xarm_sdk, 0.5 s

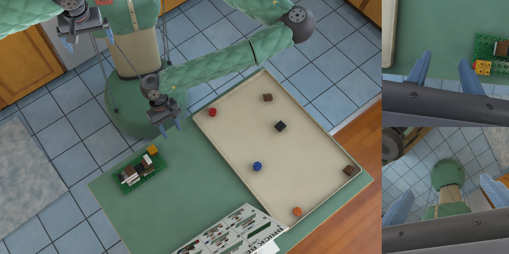R 490 -83 449, 0 0 -100, 0 -100 0, 110. L 659 96 86, 41 14 -90, 32 -95 0, 47. Camera 1204 79 1335, -40 7 -91, 22 97 -3
right.set_servo_cartesian([489.9, -82.7, 448.9, -180.0, -0.2, 0.0])
right.set_gripper_position(850)
left.set_servo_cartesian([659.5, 95.5, 86.0, 179.9, -25.8, 18.8])
left.set_gripper_position(361)

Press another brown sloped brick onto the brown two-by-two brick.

right.set_servo_cartesian([489.6, -81.6, 449.6, -180.1, -0.3, 0.0])
left.set_servo_cartesian([637.4, 214.2, 82.1, 180.1, -17.4, 11.2])
